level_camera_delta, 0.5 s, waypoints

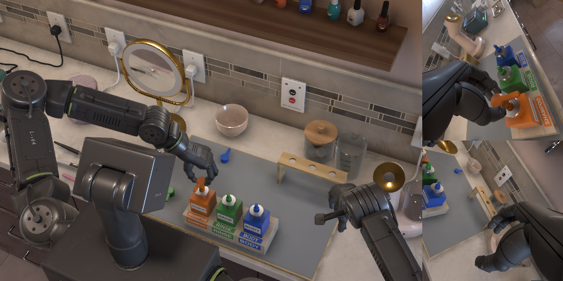R 203 1057 709, 0 100 1, -5 -1 100, 46, tips 12 10 104, 20 68 105, 5 69 106, -8 34 55, -18 33 50. L -96 1160 900, 0 100 -1, -99 1 15, 17, tips 13 -23 104, 20 -53 105, 5 -52 106, -8 -36 47, -18 -35 42. Base. Camera 2192, -5 75 66, 100 6 0

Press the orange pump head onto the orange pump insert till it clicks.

R500500500500500500499t500500500i501500500m500500500r500501500l500500499 L500502500501499501486t501487496i499507498m500506498r500500500l500500500 B500500500
